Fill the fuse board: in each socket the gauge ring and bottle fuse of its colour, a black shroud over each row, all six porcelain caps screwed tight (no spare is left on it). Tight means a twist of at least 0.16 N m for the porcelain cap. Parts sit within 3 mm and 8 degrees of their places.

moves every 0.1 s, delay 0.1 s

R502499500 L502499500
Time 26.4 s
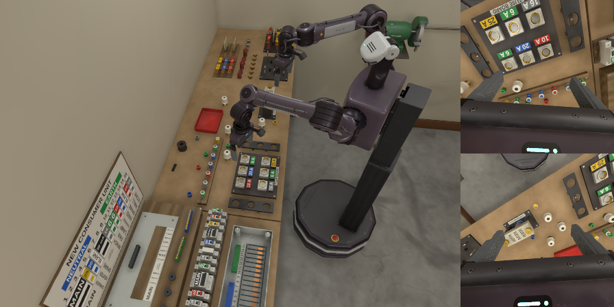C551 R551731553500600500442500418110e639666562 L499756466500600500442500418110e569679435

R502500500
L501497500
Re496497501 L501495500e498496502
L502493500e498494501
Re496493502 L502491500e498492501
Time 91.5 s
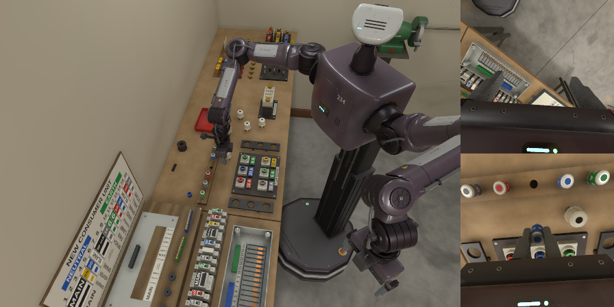C551 R480792481500600500519500598020e500683540 L569698317500600500543500410110e631621363

R542495492e500499501
R538499493e499502498
R528503495e498503496
R514505498
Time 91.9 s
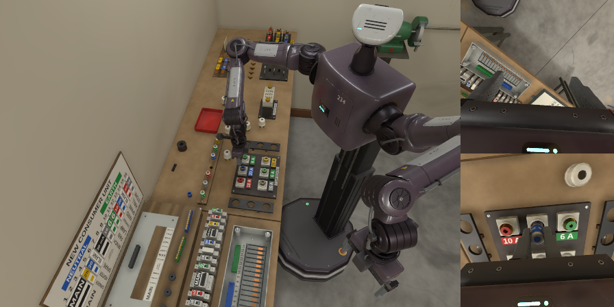C551 R497790477500600500519500598020e501683541 L569698317500600500543500410110e631621363

R505505500
hold
R501500501
hold
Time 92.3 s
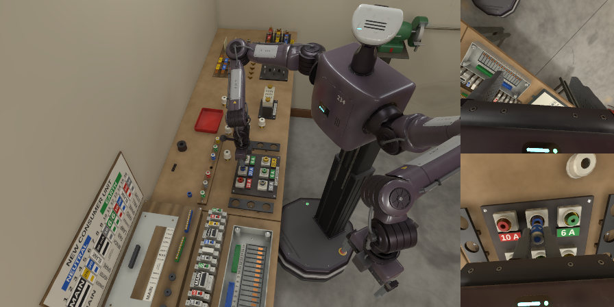C551 R499792477500600500519500598020e500684540 L569698317500600500543500410110e631621363

hold
R500502502
R499505502
R499509501
R500510501
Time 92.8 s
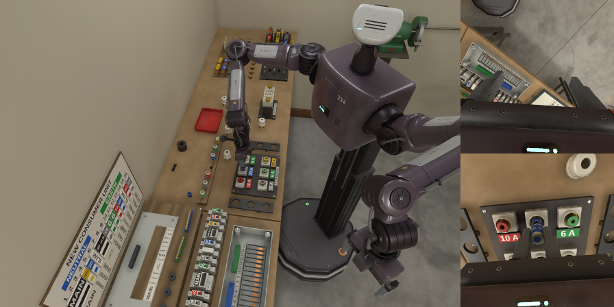C551 R499793477500600500519500598020e500685540 L569698317500600500543500410110e631621363

R501508501
R501505501
R501502501
hold
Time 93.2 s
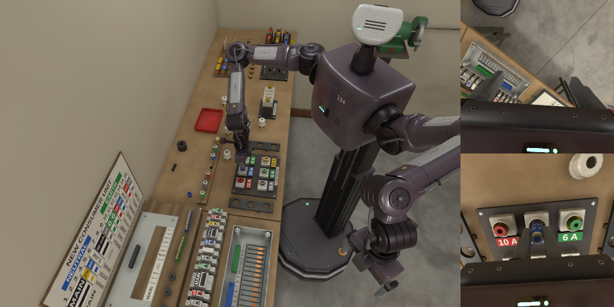C551 R499797477500600500519500598020e500686539 L569698317500600500543500410110e631621363

hold
R501500501500500500514
hold
hold
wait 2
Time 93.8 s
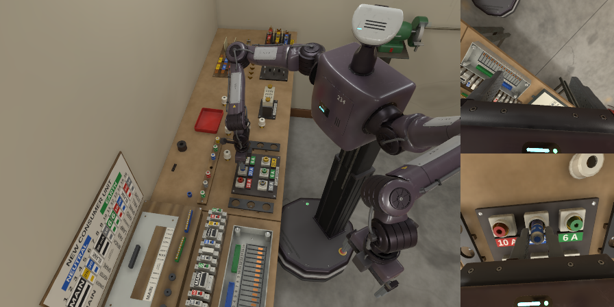C551 R499797477500600500519500598032e500687539 L569698317500600500543500410110e631621363

hold
R500497501
R500493501
R500486501
R499478501
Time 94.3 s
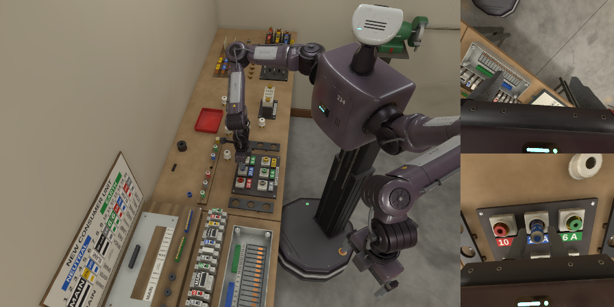C551 R499796477500600500519500598034e500686539 L569698317500600500543500410110e631621363

R488479500
R471488497
R457498495
R450504494e492498479
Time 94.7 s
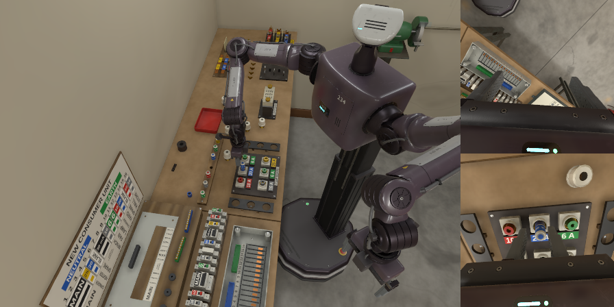C551 R493788476500600500519500598034e500683540 L570698317500600500543500410110e631621363

R448508494e492500476
R448509493e492505471
R454511495e493508469
R462513496
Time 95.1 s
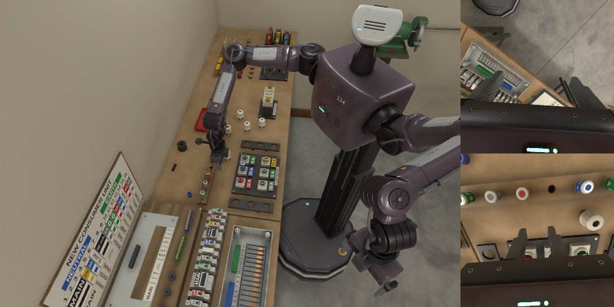C551 R470791472501600500519499598034e497683530 L569699317500600500543500409110e631621363

R475513498
R488509500
R496505501
hold
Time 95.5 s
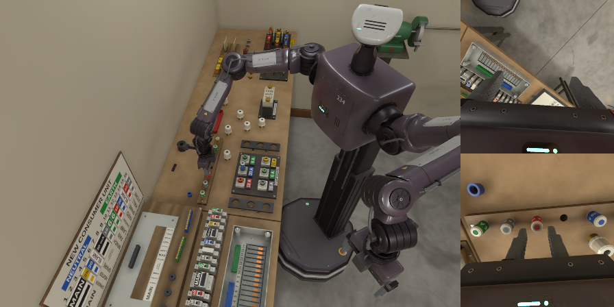C551 R458797470501600500519499598034e496687521 L569699317500600500543500410110e632621363

hold
hold
R501500501
hold
hold
